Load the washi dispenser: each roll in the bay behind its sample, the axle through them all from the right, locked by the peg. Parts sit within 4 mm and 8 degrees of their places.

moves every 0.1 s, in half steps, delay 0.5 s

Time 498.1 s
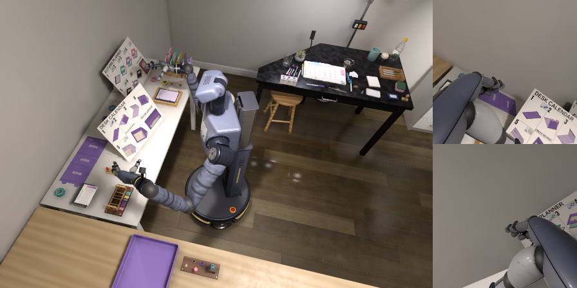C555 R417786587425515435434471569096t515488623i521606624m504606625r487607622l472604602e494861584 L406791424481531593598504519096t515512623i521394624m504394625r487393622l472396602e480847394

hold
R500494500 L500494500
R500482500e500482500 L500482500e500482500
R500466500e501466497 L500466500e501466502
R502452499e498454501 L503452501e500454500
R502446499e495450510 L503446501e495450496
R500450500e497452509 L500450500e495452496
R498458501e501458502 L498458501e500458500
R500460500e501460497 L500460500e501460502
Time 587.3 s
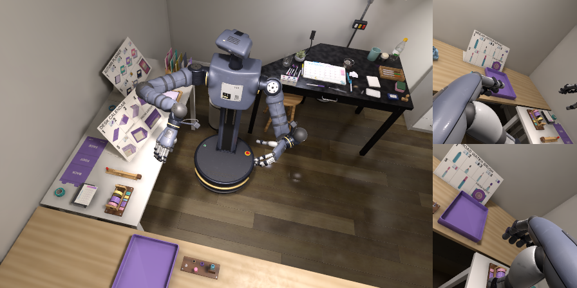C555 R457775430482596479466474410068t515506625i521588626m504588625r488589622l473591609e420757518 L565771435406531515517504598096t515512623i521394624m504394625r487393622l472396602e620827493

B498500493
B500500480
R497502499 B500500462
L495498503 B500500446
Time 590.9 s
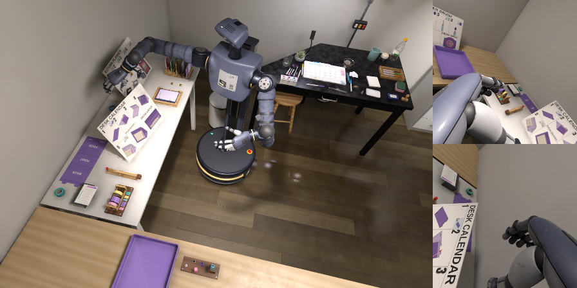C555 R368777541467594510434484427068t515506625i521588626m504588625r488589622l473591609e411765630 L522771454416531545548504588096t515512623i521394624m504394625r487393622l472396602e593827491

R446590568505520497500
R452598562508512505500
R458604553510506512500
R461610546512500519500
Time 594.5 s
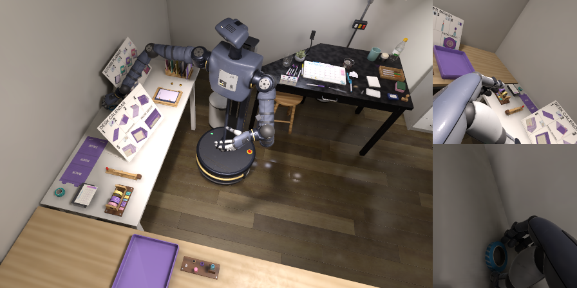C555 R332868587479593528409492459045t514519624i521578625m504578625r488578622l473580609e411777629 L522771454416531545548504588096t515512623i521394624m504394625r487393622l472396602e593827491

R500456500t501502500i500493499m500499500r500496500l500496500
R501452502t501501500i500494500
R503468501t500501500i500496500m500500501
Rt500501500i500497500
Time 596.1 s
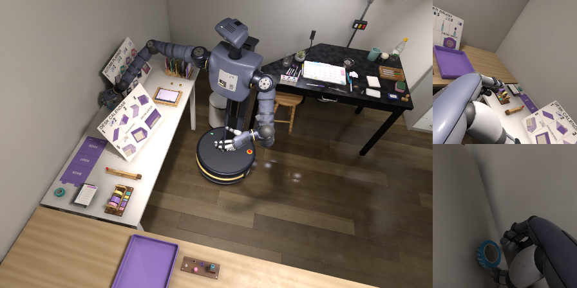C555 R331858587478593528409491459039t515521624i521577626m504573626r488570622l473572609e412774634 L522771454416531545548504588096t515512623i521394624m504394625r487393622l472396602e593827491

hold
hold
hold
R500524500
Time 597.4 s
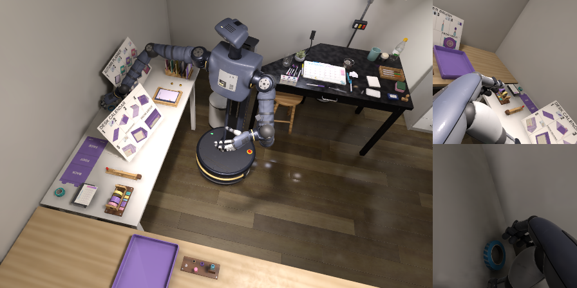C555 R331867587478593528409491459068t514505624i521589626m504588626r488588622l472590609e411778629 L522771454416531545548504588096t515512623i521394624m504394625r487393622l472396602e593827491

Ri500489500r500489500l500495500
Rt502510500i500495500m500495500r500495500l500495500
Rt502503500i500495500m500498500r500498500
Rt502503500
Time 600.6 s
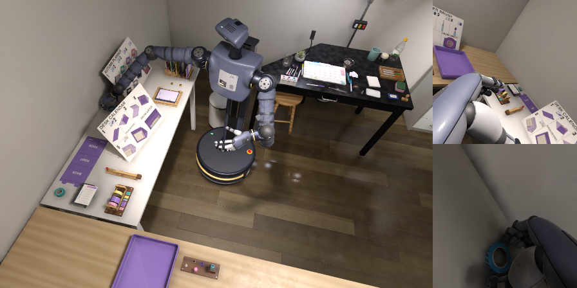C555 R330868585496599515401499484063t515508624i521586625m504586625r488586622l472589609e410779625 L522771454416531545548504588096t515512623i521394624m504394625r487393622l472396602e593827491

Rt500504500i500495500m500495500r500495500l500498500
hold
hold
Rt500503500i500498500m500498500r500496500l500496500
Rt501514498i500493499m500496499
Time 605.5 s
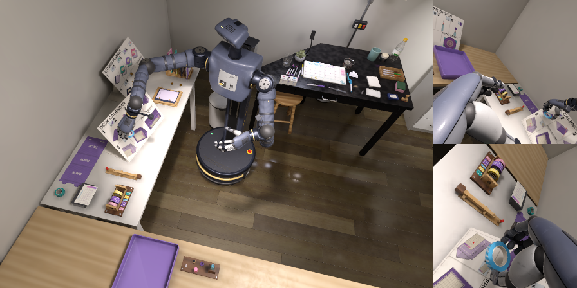C555 R393823488479594527460517410045t515517625i521579626m504576626r488571622l472574610e412772577 L522771454416531545548504588096t515512623i521394624m504394625r487393622l472396602e593827491

R526598495489498498500
R513578499493500497500
R504558500
R498540501498500501500
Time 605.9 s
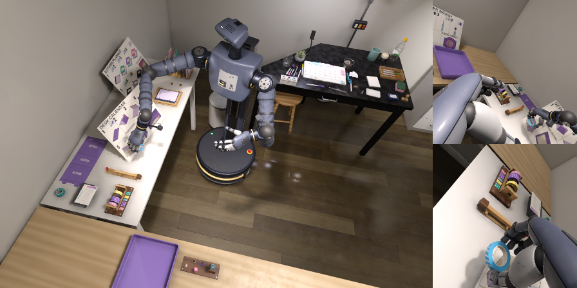C555 R403844483483598512463505407045t515517625i521579626m504576626r488571622l472574610e412782579 L522771454416531545548504588096t515512623i521394624m504394625r487393622l472396602e593827491

R499526503
R500512500
hold
R500500500
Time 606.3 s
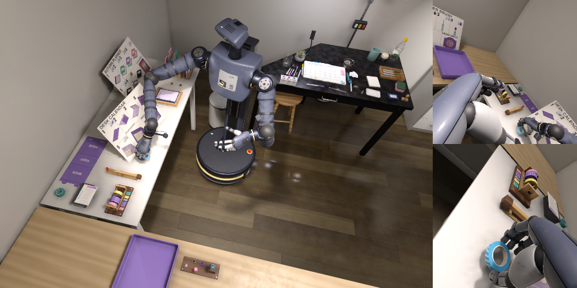C555 R408863482485599505464499407045t515517625i521579626m504576626r488571622l472574610e414792579 L522771454416531545548504588096t515512623i521394624m504394625r487393622l472396602e593827491

hold
Rt500501500
Ri500499500m500499500
Rt500499500i500501500m500501500r500501500l500501500
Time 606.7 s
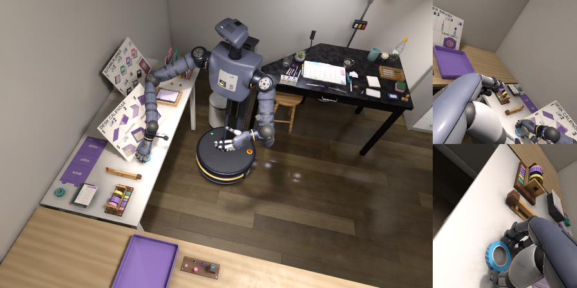C555 R408868482484599505465499406045t515517625i521579626m504576626r488571622l472574610e416795579 L522771454416531545548504588096t515512623i521394624m504394625r487393622l472396602e593827491

Rt500498500i500503500m500502500r500503500l500503500
Rt500496500i500504500m500504500r500504500l500504500
Rt500494500i500505500m500506500r500506500l500506500
Rt500490500i500509500m500511500r500514500l500514499
Ri500505500r500513500
Rt500495499m500505499
Rt500499499
Rl500501500
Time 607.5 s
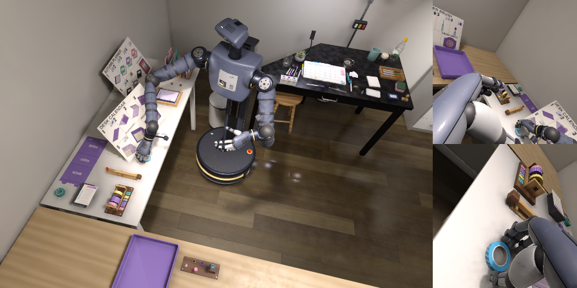C555 R408868482484599505465499407052t515514625i521582626m504579626r488575622l472577610e416795579 L522771454416531545548504588096t515512623i521394624m504394625r487393622l472396602e593827491

R502500499502500511500
R504500500506500520500
R508502497508502528500
R506502498509502532500e514502470
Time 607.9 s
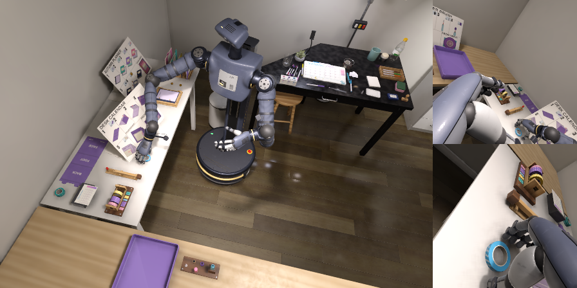C555 R408868482484599505465499407068t515505625i521588626m504588625r488588622l472590609e416795579 L522771454416531545548504588096t515512623i521394624m504394625r487393622l472396602e593827491

R508502497510502534500
R506504498511502536500
R506504498509502537500
R506504498509502537500
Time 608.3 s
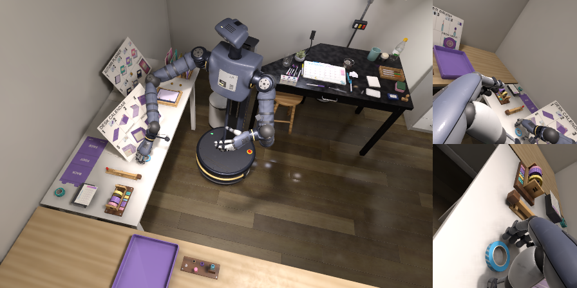C555 R408868482477597507465498406068t515505624i521588626m504588625r488588622l472591609e416796577 L522771454416531545548504588096t515512623i521394624m504394625r487393622l472396602e593827491

R505506497511502536500
R505506497510502534500
R503504498509502532500t501500501
R504504500508500528500e524508470
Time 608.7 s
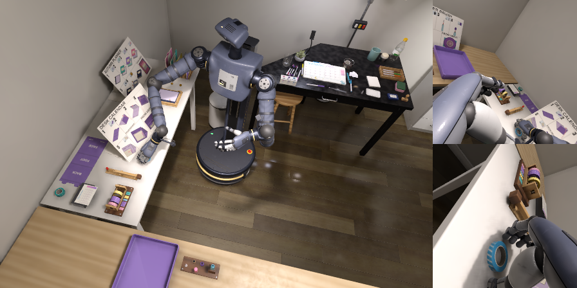C555 R409868482455588514464496407068t515505624i521588626m504588625r488588622l472591609e420797571 L522771454416531545548504588096t515512623i521394624m504394625r487393622l472396602e593827492

R503504501507500522500t502500501
R502502499505500518500t502500500
Rt502500500
R500502500
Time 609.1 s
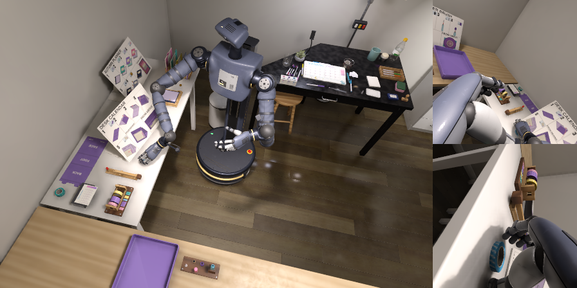C555 R409868481432570521464493407068t514505624i521588626m504588625r488588622l472591609e427801562 L522771454416531545548504588096t515512623i521394624m504394625r487393622l472396602e593827492

hold
Rt502501500
Rt501502500i500497500m500496501r500496500l500495501
Rt501510500i500489500m500488501r500488500l500488501
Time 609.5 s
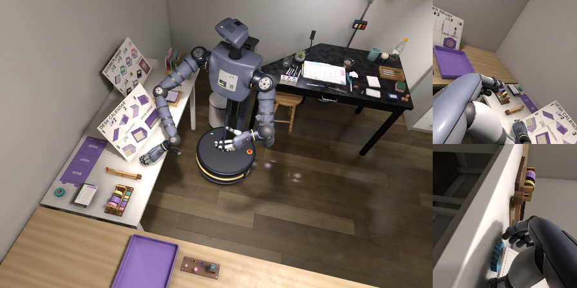C555 R409868481422558524465492407068t515505625i521588626m504588625r488588622l472591609e430802558 L522771454416531545548504588096t515512623i521394624m504394625r487393622l472396602e593827491

R500502500t501511500m500489500l500490500
R500502500t501510500i500496500m500494500r500495500l500498499
R500502500t501503500i500497500m500498500r500498500l500499499
Rt501503500m500499500l500499500
Rt502509499i500493499m500496499
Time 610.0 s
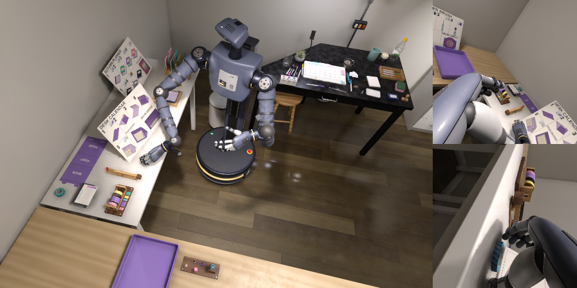C555 R409868481422557524465492407061t514507625i521584626m504583626r488583622l472584610e430802558 L522771454416531545548504588096t515512623i521394624m504394625r487393622l472396602e593827491

Rt502519496i500488498m500493498r500494500l500493500
Rt502520496i500487498
Rt502512498i500490499m500498500
R500498500t502508499m500499500r500496500l500497500
R500484500t501505500i500491499m500500501
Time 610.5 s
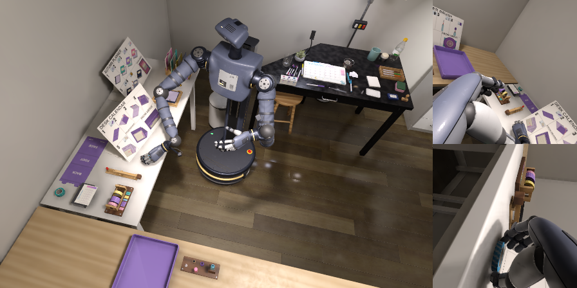C555 R409869481422557524465492407047t514515625i521578626m504577626r488577622l472579609e430802558 L522771454416531545548504588096t515512623i521394624m504394625r487393622l472396602e593827491

R499468498t501503500i500492499m500501501
R497454499t500502500i500493499
R498452501t501502500i500495500
R501468502m500501500
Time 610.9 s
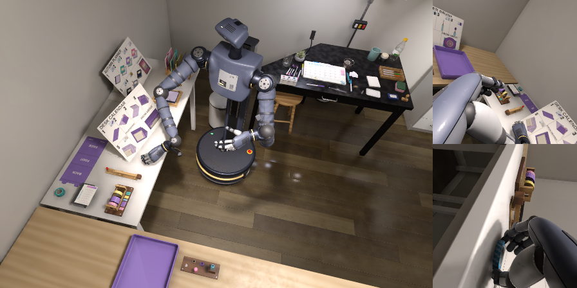C555 R409869481422557524465491407040t514519624i521578626m504570624r488571622l472573609e430802558 L522771454416531545548504588096t515512623i521394624m504394625r487393622l472396602e593827491

Rt501502500
R500500500i500496499m500501500
Ri500497499
R503496501t500502500 L503500498499500498500t500496501i500504501m500504500r500504500l500503502
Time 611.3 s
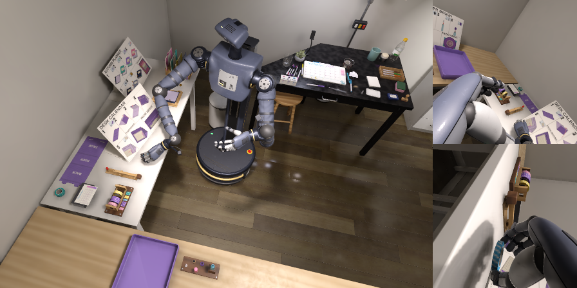C555 R409863481422557524465491407043t514517624i521577626m504571625r488568622l472571609e428799559 L522771454416531545548504588096t515512623i521394624m504394625r487393622l472396602e593827491

R519480500496500491500e491484504 L519502488494494487500t500489501i500512501m500512500r500512500l500509505
R539462498491498479500e482474509 L539504475488488474500t500489501i500514501m500512500r500512500
R564448497489498469500e481474512 L559506462483484463500t500488500i500511500m500512500r500512500l501509504
R588444496488496463500e487480509 L573510455478480455500t500494501i500501500m500501500r500506500
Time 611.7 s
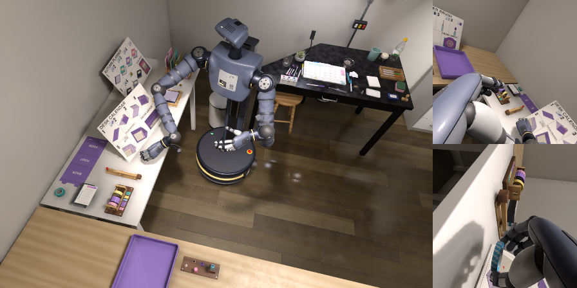C555 R409859481422557524465492407044t515515625i521576626m504572625r488568622l472571609e427798560 L522771454416531545548504588096t515512623i521394624m504394625r487393622l472396602e593827491

R600442493487496461500e492484503 L584512453475478450500t500481500i500508500m500505500r500504500l500504502
R606446494487496461500e498488497 L590512454477478449500t500496500i500501500m500501500
R607448496487496461500e503494493 L599514458477476449500t501485499i500508500m500506500l500501500
R607450493487496461500e507498488 L608516464475476447500t500507500i500498500m500501500
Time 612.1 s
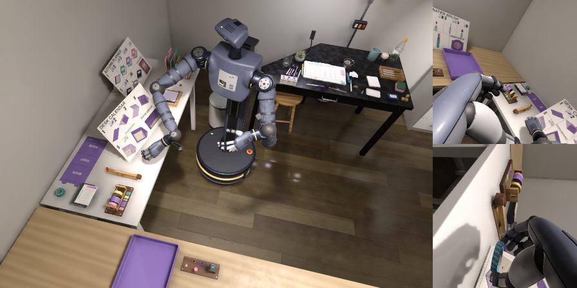C555 R413855481426564522465491407045t515515625i522576625m504573625r488568622l472571609e425795561 L526772451418540540545503589082t515502624i521406626m504404625r488404622l472403606e597824489

R608452495488496463500e511500484 L613518473475478447500t500508500m500501500e607442526
R608452495488496463500e514502481 L615520479477478449500e607444538
R608452495488496463500e518506479 L614520489477478449500t500504499
R607454493488496463500e521510477 L609520496475478447500
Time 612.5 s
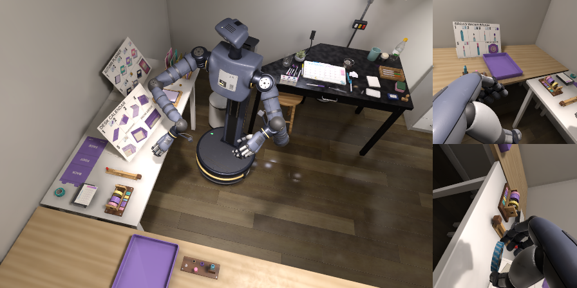C555 R434844479446583513466492406045t515515625i522576625m504573625r488568622l472571609e423791562 L544776441433572519532505595061t515487625i521414626m504410625r488410622l472409609e612812484

R607456493488496463500e524510475 L600520505475476447500
R607456493486496464500e526512474 L592520510477476449500
R608456495486496464500e530516473 L580518513480480454500
R608458495488496463500e535520473 L570518512483484459500
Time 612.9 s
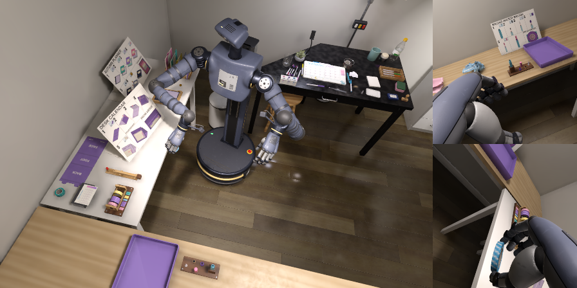C555 R462833477474597501467492406045t515515625i522576625m504573625r488568622l472571609e426791558 L572781433469595492517514598067t515494625i521412626m504412625r488411622l472410608e637799491

R607458493488496463500e538520471 L554514510486486466500
R607460493487496465500e541522471 L538512507489490476500
R607460493487496465500e545522471 L519506504494494487500
R606462494487496465500e547520473
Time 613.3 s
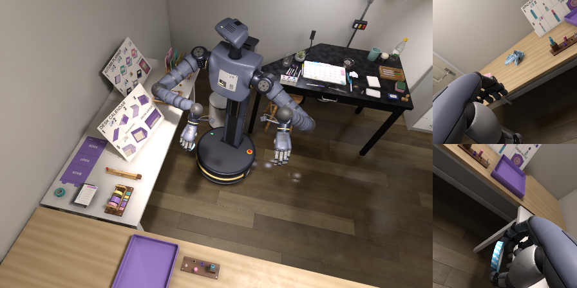C555 R486823476501600491467492406045t515515625i522576625m504573625r488568622l472571609e432794552 L595785433509596473508526596068t515495624i521412626m504412625r488411622l472410608e648796501

R594466494488496467500e545522478
R579472494490496473500
R562478496493498478500
R547484499495498484500
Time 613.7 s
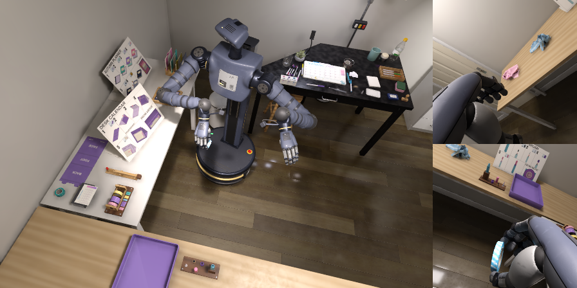C555 R507815474524596484468492406045t515515625i522576625m504573625r488568622l472571609e438797547 L605788435530589466506534594068t515495624i521412626m504412625r488411622l472410608e650799505

R525490498496498491500
R507496500498500497500
hold
hold
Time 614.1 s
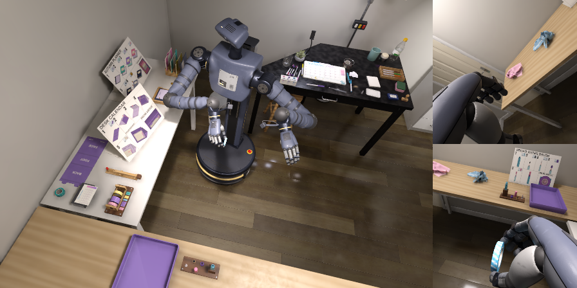C555 R528808473546586477469492405045t515515625i522576625m504573625r488568622l472571609e448802542 L606788435532588466506534594068t515495624i521412626m504412625r488411622l472410608e651799506

B500500501
B500500510
B500500527
R503500501 L503500501 B500500545
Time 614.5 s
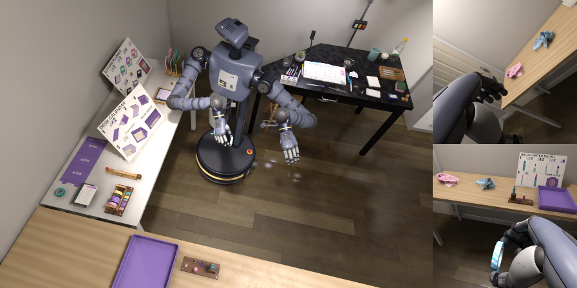C555 R535805472552582476469492405045t515515625i522576625m504573625r488568622l472571609e452804541 L606788435532588466506534594068t515495624i521412626m504412625r488411622l472410608e651799506

L507500500 B500500558
B500500563
R503500501 L502500503 B500500560
B500500550
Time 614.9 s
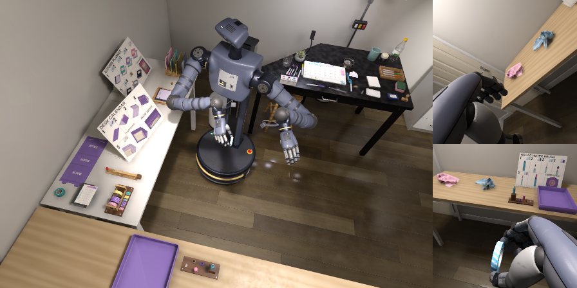C555 R536805472553582476470491405045t515515625i522576625m504573625r488568622l472571609e452804540 L607788435533588466505534594068t515495624i521412626m504412625r488411622l472410608e651799507

L496498500 B500500535
R494498499 B500500516
L495498496 B503500503
R494500499 B509500498
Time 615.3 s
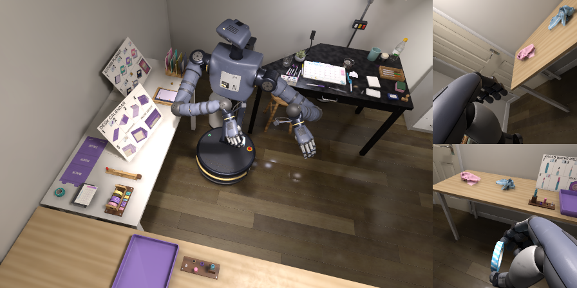C555 R555805472556582484485491402045t515515625i522576625m504573625r488568622l472571609e462804526 L632788447537588472490534593068t515495624i521412626m504412625r488411622l472410608e663799524

L496500498 B516500499
B524500499
B531500500
B537500500
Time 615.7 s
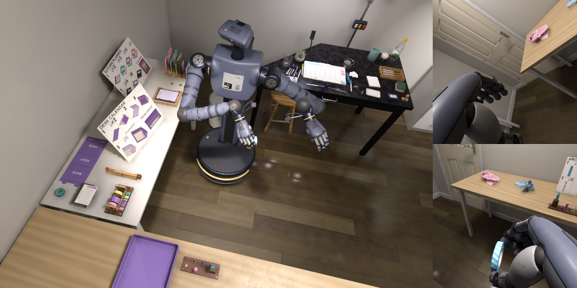C555 R569805473557582491496491400045t515515625i522576625m504573625r488568622l472571609e470804517 L648788457540588476480534592068t515495624i521412626m504412625r488411622l472410608e670799538

B543500500
B549500500
B554500500
B559500500
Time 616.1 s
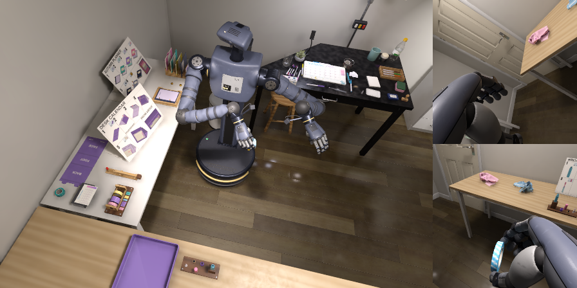C555 R566805468557582490496491400045t515515625i522576625m504573625r488568622l472571609e468804511 L645788451540588475480534592068t515495624i521412626m504412625r488411622l472410608e669799531

B563500500
B567500500
B570500500
B572500500
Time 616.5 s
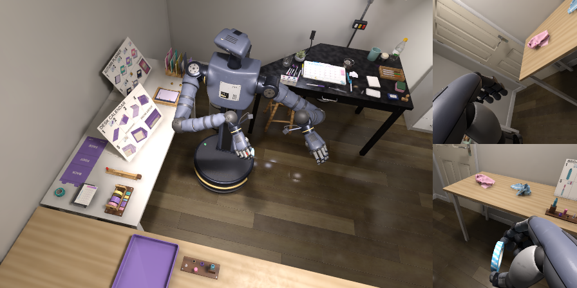C555 R562805450557582490496491400045t515515625i522576625m504573625r488568622l472571609e464804493 L641788434540588476480534592068t515495624i521412626m504412625r488411622l472410608e664799514

B573500500
B573500500
B573500500
B573500500
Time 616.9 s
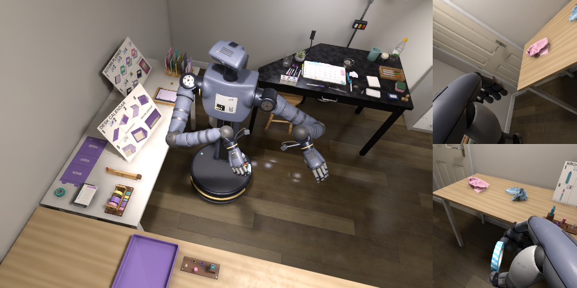C555 R555805421557582490496491400045t515515625i522576625m504573625r488568622l472571609e455804460 L634788404540588476480534592068t515495624i521412626m504412625r488411622l472410608e656799480

B572500500
B570500500
B566500500
B563500500
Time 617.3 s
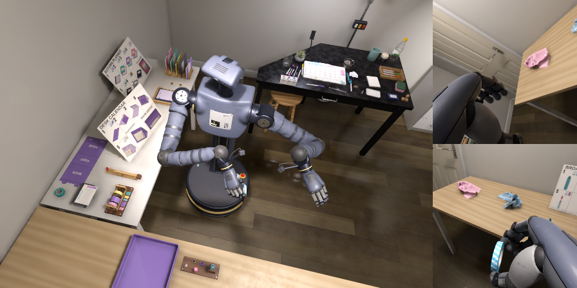C555 R548805394557582491496491400045t515515625i522576625m504573625r488568622l472571609e450804438 L627788377540588476480534592068t515495624i521412626m504412625r488411622l472410608e650799458

B559500500
B554500500
B548500500
B543500500
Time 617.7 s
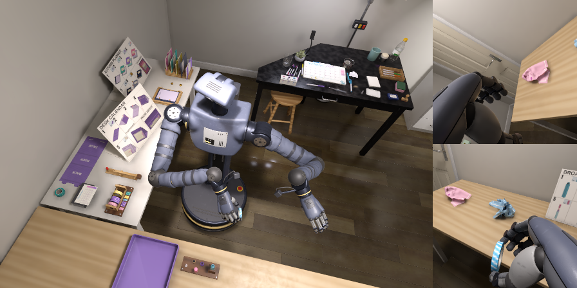C555 R541806364557582491496492400045t515515625i522576625m504573625r488568622l472571609e442804408 L619788347540588476480534592068t515495624i521412626m504412625r488411622l472410608e643799428

B537500500
B530500500
B523500500
B516500500
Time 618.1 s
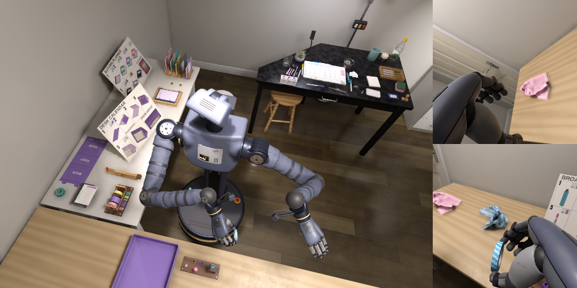C555 R534806339557582491496492400045t515515625i522576625m504573625r488568622l472571609e436804383 L613788322540588476480534592068t515495624i521412626m504412625r488411622l472410608e637799403

B509500500
B503500499
B500500496
B500500489
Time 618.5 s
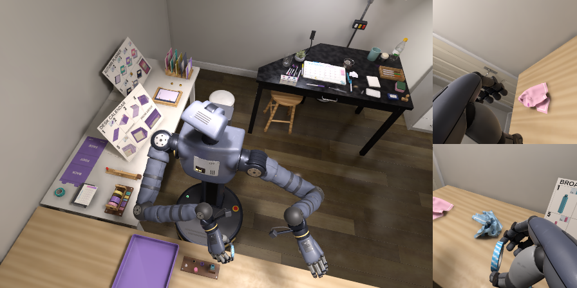C555 R530806323557582491496492400045t515515625i522576625m504573625r488568622l472571609e432804367 L609788307540588476480534592068t515495624i521412626m504412625r488411622l472410608e633799388

B500500482
B500500476
R497500499 L496500498 B500500470
B500500464
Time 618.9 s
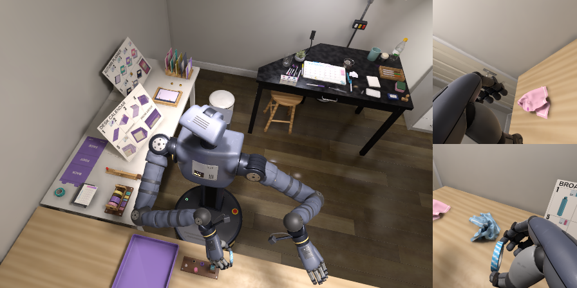C555 R529806319557582491496492400045t515515625i522576625m504573625r488568622l472571609e431804363 L608788302540588476480534592068t515495624i521412626m504412625r488411622l472410608e632799383

B499500459
R497500499 B500500454
B500500448
R497500499 L497500499 B500500443
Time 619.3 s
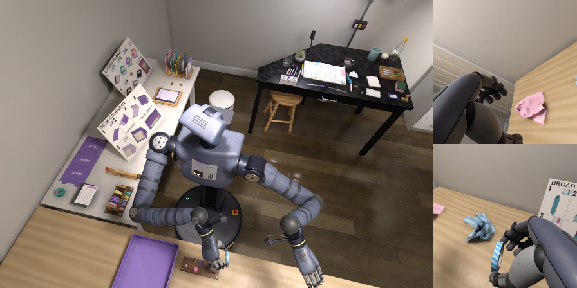C555 R524806318556582488491491401045t515515625i522576625m504573625r488568622l472571609e428804367 L602788298539588474485534593068t515495624i521412626m504412625r488411622l472410608e629799377

B500500439
L498498501 B500500435
B500500431
B500500427
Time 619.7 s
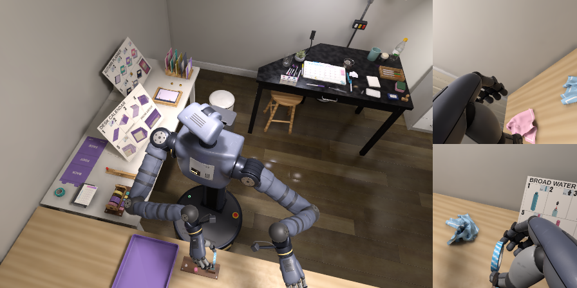C555 R507805317554582480477491403045t515515625i522576625m504573625r488568622l472571609e417804380 L582788287535588469498534594068t515495624i521412626m504412625r488411622l472410608e618799359

L498500501 B500500423
R498500501 B500500420
L498498501 B500500418
B500500417
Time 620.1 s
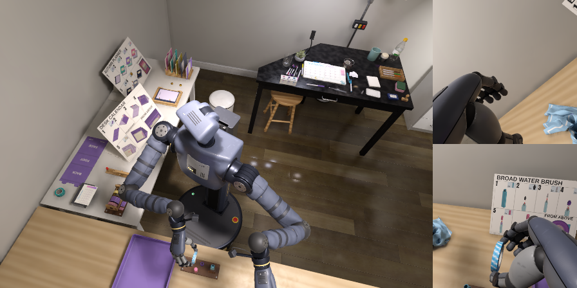C555 R484805320550582470460491409045t515515625i522576625m504573625r488568622l472571609e407804399 L552788276529588463515534593068t515495624i521412626m504412625r488411622l472410608e601798339

B500500415
B500500413
B500500412
B500500413
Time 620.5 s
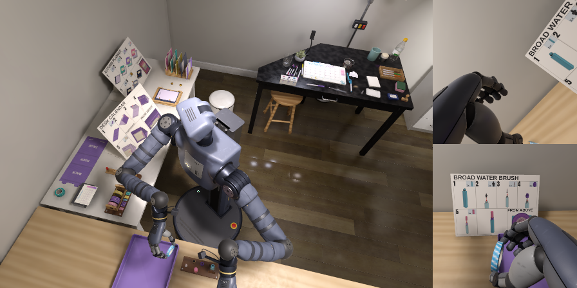C555 R461805327543582461442491419045t515515625i522576625m504573625r488568622l472571609e402804417 L518788270521588458533534588068t515495624i521412626m504412625r488411622l472410608e582798325

B500500413
B500500413
B500500414
B500500416
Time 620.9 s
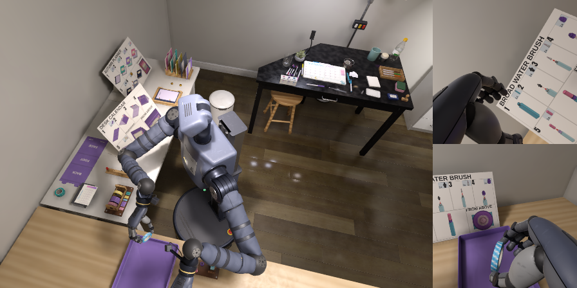C555 R435805343532582452424491436045t515515625i522576625m504573625r488568622l472571609e400804445 L476788273509588454554534577068t515495624i521412626m504412625r488411622l472410608e551798310

B500500418
B500500421
B500500424
B500500427
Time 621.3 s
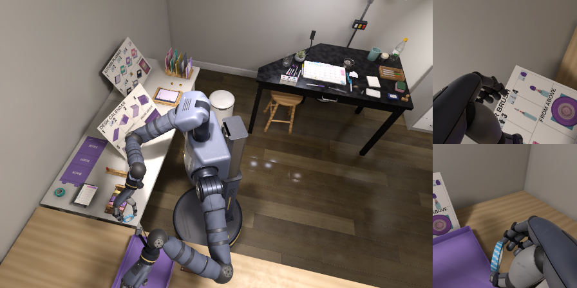C555 R412806365518582445410491457045t515515625i522576625m504573625r488568622l472571609e405804472 L434788287497588453572534560068t515495624i521412626m504412625r488411622l472410608e517798304

B500500431
B500500435
B500500439
L502500499 B500500443
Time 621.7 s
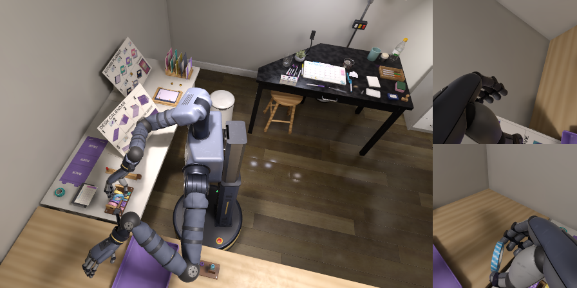C555 R397806391504582442402492480045t515515625i522576625m504573625r488568622l472571609e416804497 L400788310486588455585534541068t515495624i521412626m504412625r488411622l472410608e484798306

B500500448
B500500454
L502500499 B500500460
R501498497 B500500465
